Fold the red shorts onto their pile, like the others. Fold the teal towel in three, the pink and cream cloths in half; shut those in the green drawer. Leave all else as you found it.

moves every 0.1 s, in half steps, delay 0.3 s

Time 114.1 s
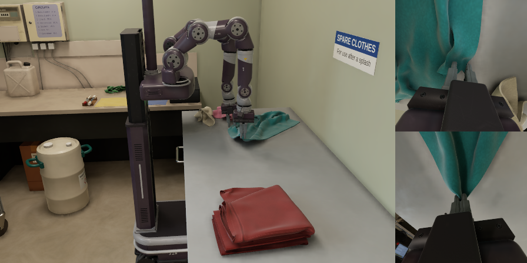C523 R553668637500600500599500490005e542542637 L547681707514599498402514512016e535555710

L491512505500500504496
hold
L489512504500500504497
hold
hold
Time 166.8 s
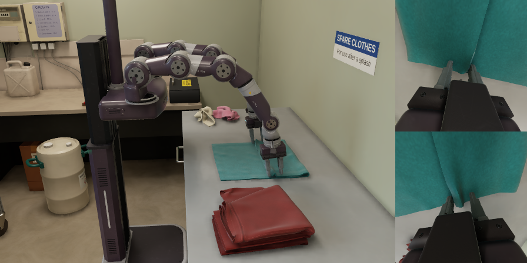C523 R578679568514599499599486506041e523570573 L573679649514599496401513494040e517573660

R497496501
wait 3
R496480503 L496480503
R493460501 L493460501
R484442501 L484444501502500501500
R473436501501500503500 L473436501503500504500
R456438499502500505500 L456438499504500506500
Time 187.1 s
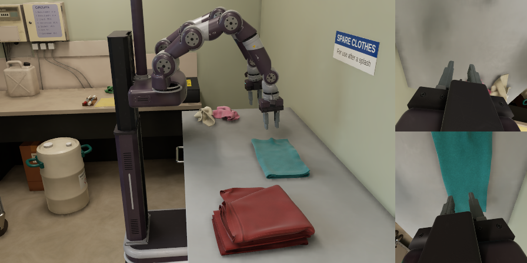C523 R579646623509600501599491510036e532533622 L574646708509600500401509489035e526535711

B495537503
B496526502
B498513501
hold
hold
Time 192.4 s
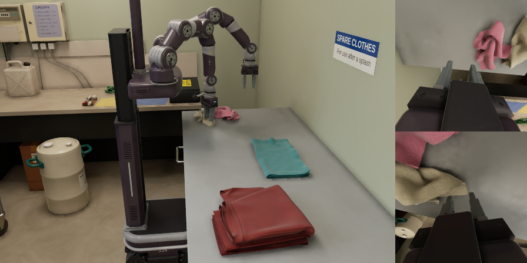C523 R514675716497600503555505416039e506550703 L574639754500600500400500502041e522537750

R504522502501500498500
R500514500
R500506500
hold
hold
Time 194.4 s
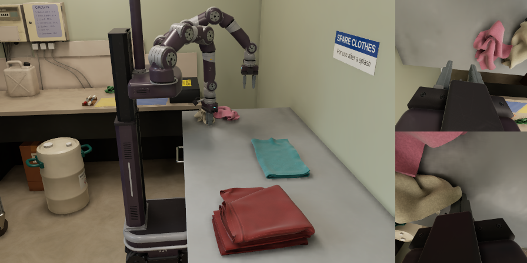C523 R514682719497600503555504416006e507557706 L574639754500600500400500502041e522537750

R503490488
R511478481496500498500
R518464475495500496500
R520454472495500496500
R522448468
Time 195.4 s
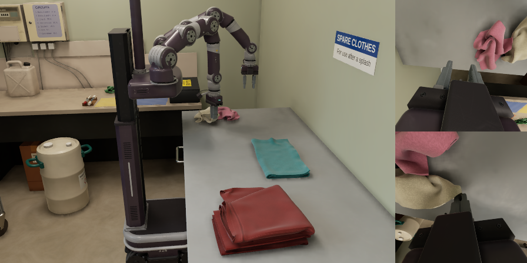C523 R523668711500600501557501418005e513540700 L574639754500600499400500502041e522537750

R536436470499490502500
R535436472498488499500
R533434478498488499500
R529432481498490499500
R526432486499490497500
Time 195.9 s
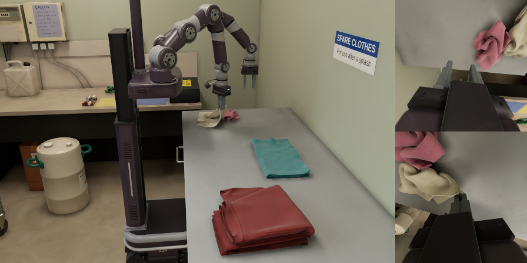C523 R533651703500600501564501423005e513527687 L575639754500600499400500502041e522537750

R524430491501488494500
R522430495502488490500
R521430497504488486500
R521428499504488486500
R521426499504488486500
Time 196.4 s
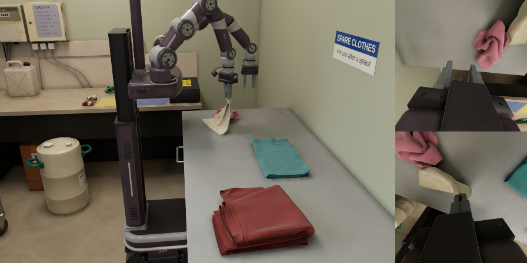C523 R541633699503600501571498430005e506515679 L575639754500600500400500502041e522537750

R521426499506488487500
R519426498506490487500
R516426499504490486500
R515422501504488486500
R513422500504488486500
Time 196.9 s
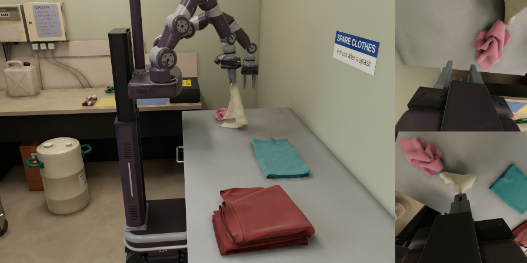C523 R547612699517598508578492438005e495505671 L575639754500600500400500502041e522537750

R511420501505490485500
R509428500504490486500
R504444500502492490500
R504466502503494495500
R502486501
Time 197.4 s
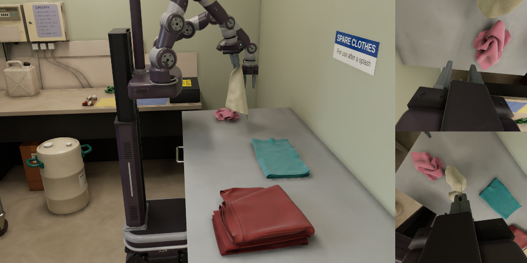C523 R551591699528595514582484445005e483498663 L574639754500600500400500502041e522537750

R500496500
R498498499 L498498499
hold
hold
hold
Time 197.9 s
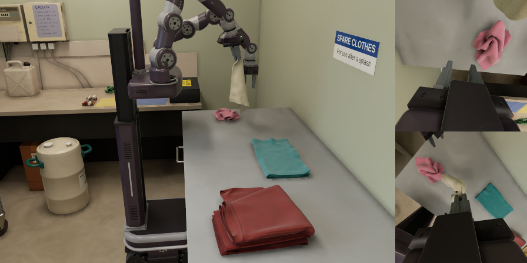C523 R552587699530594516583483447005e481497662 L575639754500600500400500502041e522537750

R496498498
hold
hold
hold
hold
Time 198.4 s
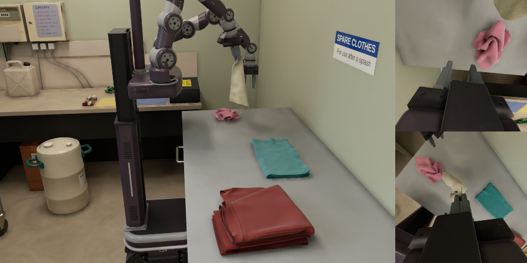C523 R551587699530594516583483447005e481497662 L575639754500600500400500502041e522537750

hold
hold
hold
hold
hold
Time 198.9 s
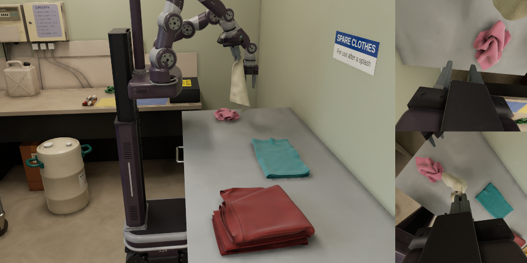C523 R551587699530594516583483447005e481497662 L575639754500600500400500502041e522537750

hold
hold
hold
hold
hold
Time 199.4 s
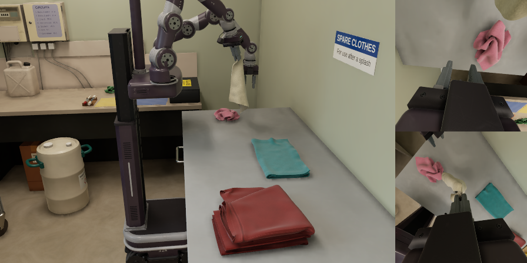C523 R551587699530594516583483447005e481497662 L575639754500600500400500502041e522537750

hold
hold
hold
hold
hold
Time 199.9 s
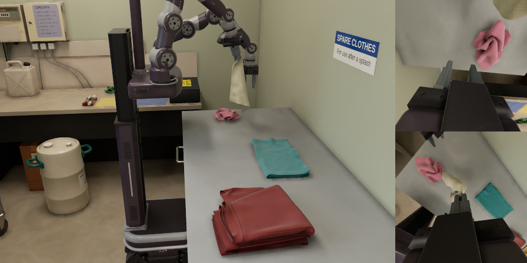C523 R551587699530594516583483447005e481497662 L575639754500600500400500502041e522537750

hold
hold
hold
hold
hold
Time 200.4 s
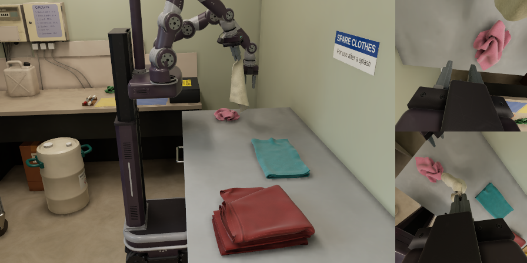C523 R551587699530594516583483447005e481497662 L575639754500600500400500502041e522537750

hold
hold
hold
hold
hold
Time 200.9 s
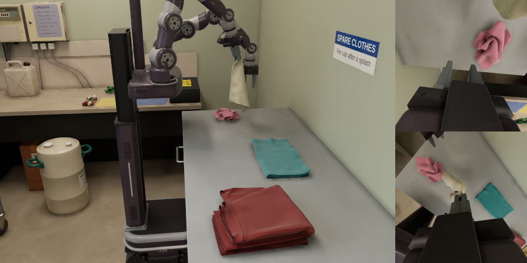C523 R551587699530594516583483447005e481497662 L575639754500600500400500502041e522537750

hold
hold
hold
hold
hold
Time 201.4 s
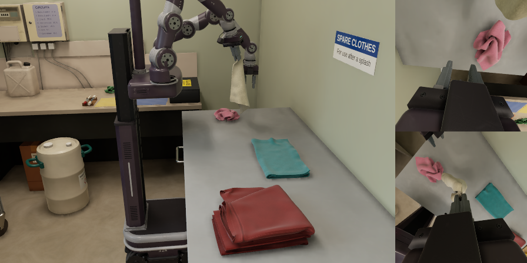C523 R551587699530594516583483447005e481497662 L575639754500600500400500502041e522537750

hold
hold
hold
hold
hold
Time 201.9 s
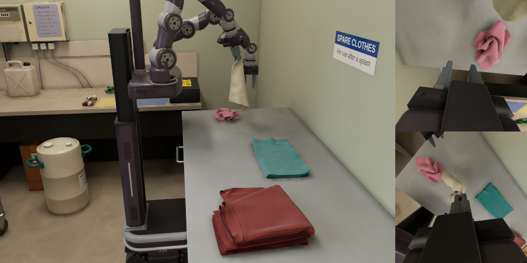C523 R551587699530594516583483447005e481497662 L575639754500600500400500502041e522537750

hold
hold
hold
hold
hold
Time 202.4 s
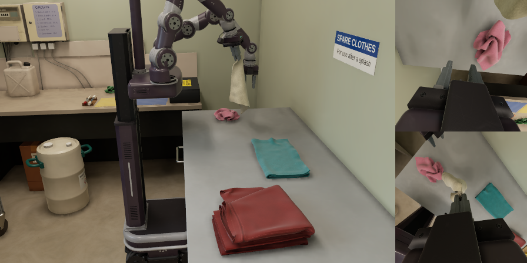C523 R551587699530594516583483447005e481497662 L575639754500600500400500502041e522537750

hold
hold
hold
hold
hold
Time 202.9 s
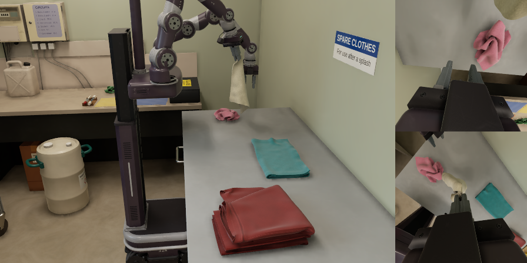C523 R551587699530594516583483447005e481497662 L575639754500600500400500502041e522537750

hold
hold
hold
R501500503501504498500
R505502504504510500500
R510504507508518502500
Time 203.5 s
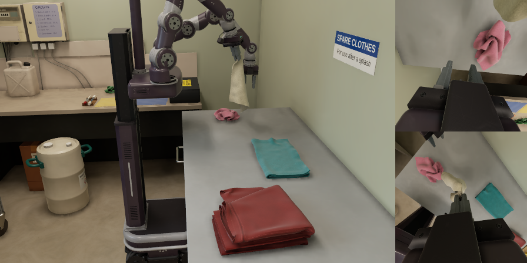C523 R551587699530594516583483447005e481497662 L575639754500600500400500502041e522537750

R514506507510522502500
R514506507511524501500
R514506509511524501500
R514504509511524501500
R515506509511524501500
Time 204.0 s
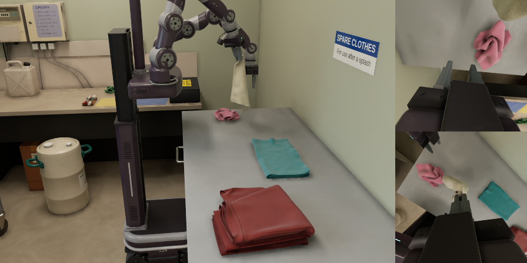C523 R554588701530594517575488435005e484498663 L575639754500600500400500502041e522537750

R515506509512524503500
R515506509512524503500
R514506507511524501500
R514506509511524501500
R514504509511524501500
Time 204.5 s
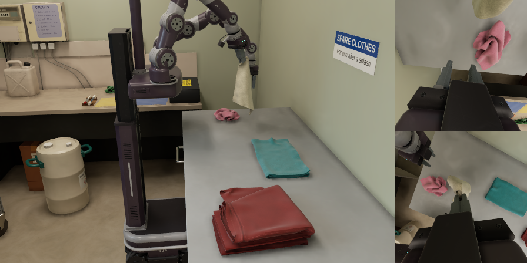C523 R559590704533592520557497418005e488500665 L575639754500600500400500502041e522537750

R515504509513526501500
R514506507512526503500
R514506507510524502500
R516506508511524501500
R515506509511524501500
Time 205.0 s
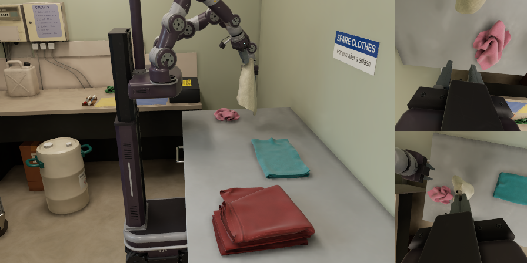C523 R563592706535591521539506408005e491502667 L574639754500600500400500502041e522537750

R514506509513524501500
R514504509513524501500
R516506508510524502500
R516506508510524502500
R516506508513524501500
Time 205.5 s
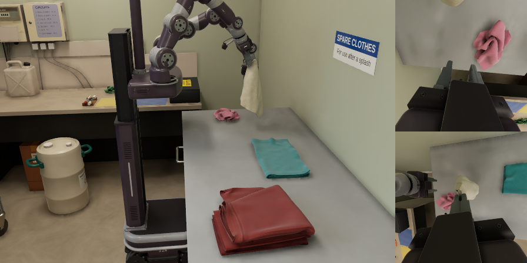C523 R568595709538590522517516403005e495504669 L575639754500600500400500502041e522537750

R513504506511524501500
R511502505508520502500
R507502503506514501500
R504500502504508500500
hold
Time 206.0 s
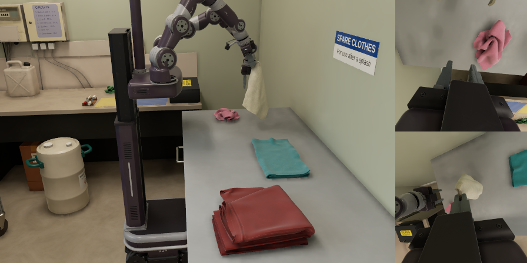C523 R573597711541589522494526404005e498507671 L575639754500600500400500502041e522537750

hold
R496498498
hold
hold
hold
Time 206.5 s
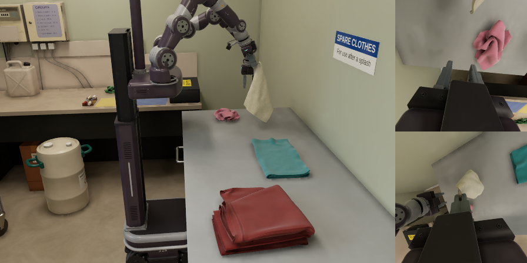C523 R574597711541588522491528404005e499507672 L575639754500600500400500502041e522537750

hold
hold
hold
hold
hold
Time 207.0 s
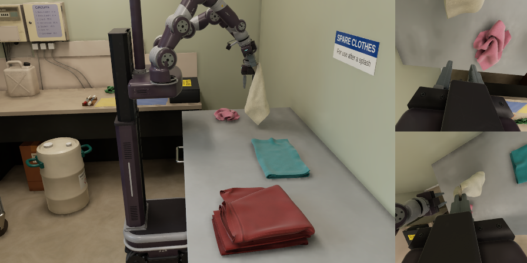C523 R574597711541588522491528404005e499507672 L575639754500600500400500502041e522537750

hold
hold
hold
hold
hold
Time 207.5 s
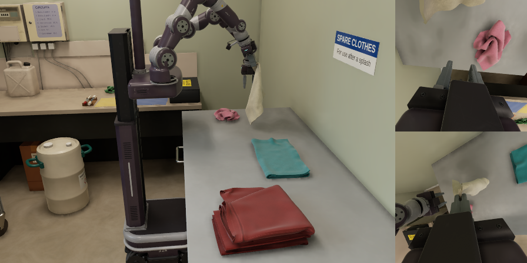C523 R574597711541588522491528404005e499507672 L575639754500600500400500502041e522537750

hold
R492506489499502502500
R483514479
R476524467496500503500
R471530458496500505500
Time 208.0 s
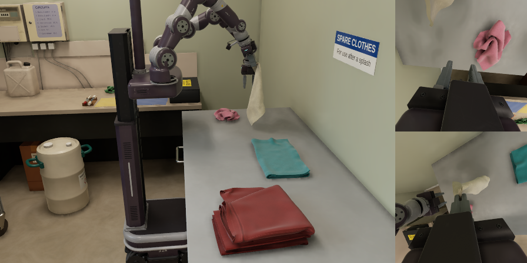C523 R573598711541589521490527404005e499507671 L575639754500600500400500502041e522537750

R469534457495502506500
R469536457493502506500
R469538457493500506500
R469538457494500508500
R469538457494500508500
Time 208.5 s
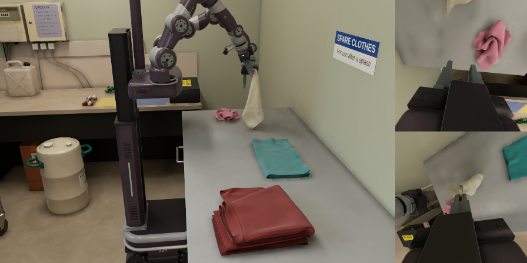C523 R567605702538591518489524404005e498506669 L574639754500600500400500502041e522537750

R469538457494500508500
R471538458492500507500
R470538460492498507500
R470540460494498508500
R470542460494500508500
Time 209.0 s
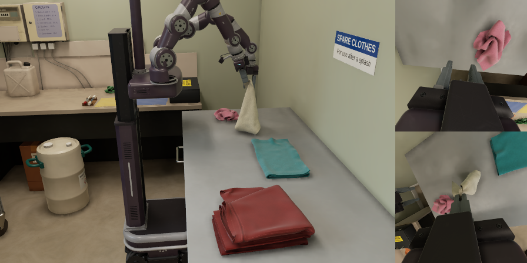C523 R559617689531594513489517402005e501508667 L575639754500600500400500502041e522537750

R470542460492500507500
R470542460492500507500
R471540458495498506500
R473540459497498507500
R472540460497498507500
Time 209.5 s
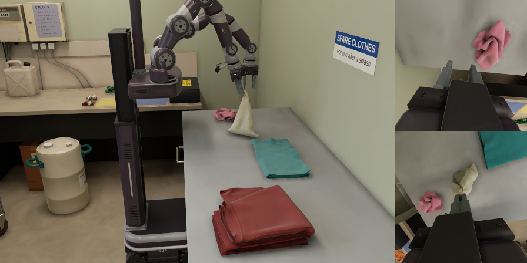C523 R553628680525597508489511401005e506511665 L575639754500600500400500502041e522537750

R472542460497498507500
R473544459497498507500
R473546459497498507500e515538478 Le503502499
R471546458498498508500e509540476 Le503502499
R468546461497498507500
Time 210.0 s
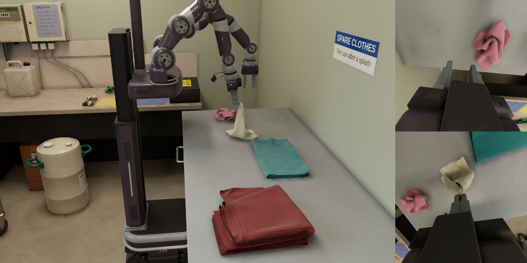C523 R546640669518598504490506401005e513518662 L575639754500600500400500502041e522537750

R470546461497498507500
R470546464497498507500
R470544464495498506500
R471544462495496506500
R471544462497496507500
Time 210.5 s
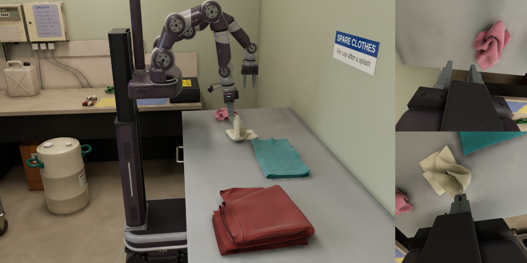C523 R539653659510599503492503400005e514528655 L575639754500600500400500502041e522537750

R471544462497496505500
R470544464497496505500
R470542464499496506500
R470542464499496506500
R472542465498496504500
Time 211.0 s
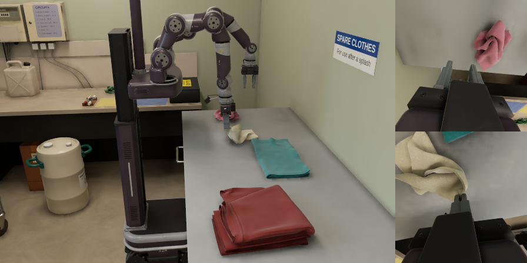C523 R533664649505600500495501400005e517539649 L575639754500600500400500502041e522537750

R470542464498496504500
R471540467
R478532472
R481522480
R489510490
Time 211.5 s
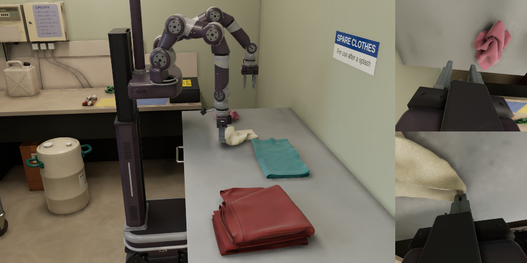C523 R526677639499600501498501400005e516550640 L575639754500600500400500502041e522537750

R494502499
hold
hold
hold
hold
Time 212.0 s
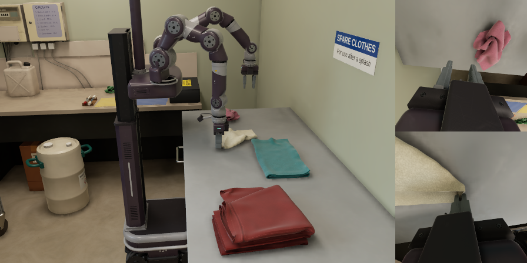C523 R524680636500600500498500400005e515553638 L575639754500600500400500502041e522537750

L491498491500494500500
L483498479500486500500
L476500467500476500500
L471502458501468498500
R498500499 L468506454500466500500
L468506452500466500500
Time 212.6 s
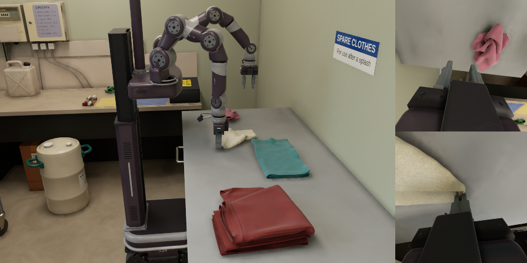C523 R524680636500600500498500400005e515553638 L572639749500600500400500491041e521535748

L468510452500468500500
R497498501 L466512451500468500500
L466514451500466500500
L466514451499466502500
L466518451499468502500
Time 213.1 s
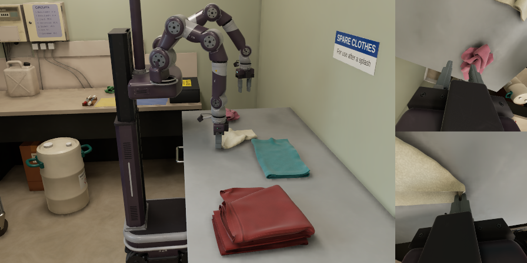C523 R524680636500600500498500400005e515553638 L565642738501600500407501464041e519531740

L466520451500468500500
L466520451498466499500
L467520449498466499500
L467522449500466500500
L465524448500468500500
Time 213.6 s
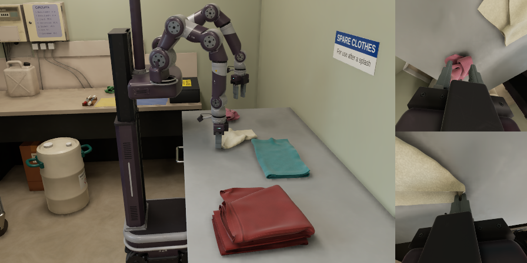C523 R524680636500600500498500400005e515553638 L556647724500600500423500437041e517532731

L465526448500468500500
L465528448498466499500
L463530447497468501500
L464532445497470501500
L464540445497470501500
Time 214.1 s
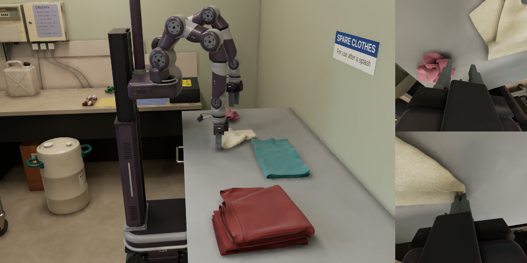C523 R524680636500600500498500400005e515553638 L547654709500600501446501416041e516536720

L465548444496470500500
L463558443496470500500
L465560444494472499500
L470552455496478500500
L480536468496484500500
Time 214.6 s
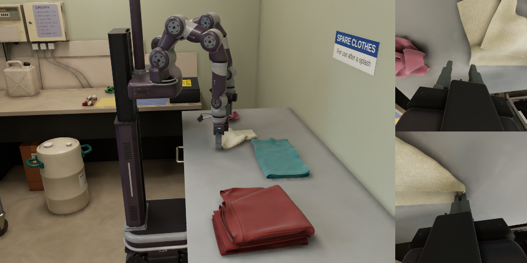C523 R524680636500600500498500400005e515553638 L537667692500600499476499403041e514545707

L488518483
hold
hold
hold
L499498502500500500500
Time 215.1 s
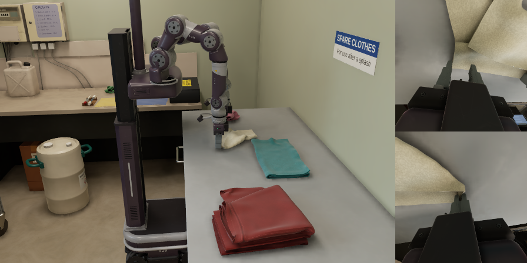C523 R524680636500600500498500400005e515553638 L532676685500600496488496401041e513553701

hold
L499504502
R498500504 L498508504
R499500506 L496514503
R498500508 L496518505
